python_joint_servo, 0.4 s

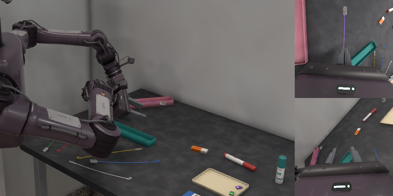R joints 65 -6 -86 85 -23 -76 -50, 527 234 160, 84 24 -49, 2 -91 -42, 44. L joints 50 84 -56 83 -59 15 94, 521 486 92, 42 -30 -86, -1 -95 33, 1. Torso joints 698. Camera 232 -1361 889, 18 90 -39, 98 -18 3
right.servo_j([1.128, -0.100, -1.497, 1.491, -0.396, -1.331, -0.870])
right.gripper.move(0.044)
left.servo_j([0.874, 1.457, -0.978, 1.454, -1.025, 0.260, 1.647])
left.gripper.move(0.001)
torso.move(0.698)

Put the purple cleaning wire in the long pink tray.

right.servo_j([1.128, -0.099, -1.498, 1.492, -0.396, -1.332, -0.869])
left.servo_j([1.067, 1.260, -1.020, 1.033, -1.175, 0.033, 1.359])
left.gripper.move(0.004)
